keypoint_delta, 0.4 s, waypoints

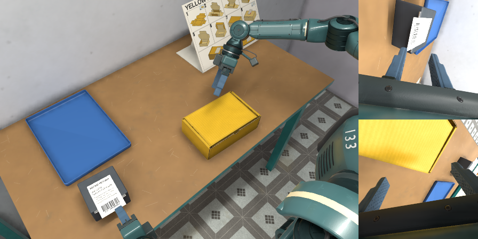R 127 722 722, -35 80 -49, -5 -54 -84, 110. L -152 753 273, -50 46 74, -27 -89 37, 40. Base. Camera 879, 0 78 63, 100 1 0

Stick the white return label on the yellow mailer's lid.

R499501500501499501501499501 L490531501504497505500497504 B500500500
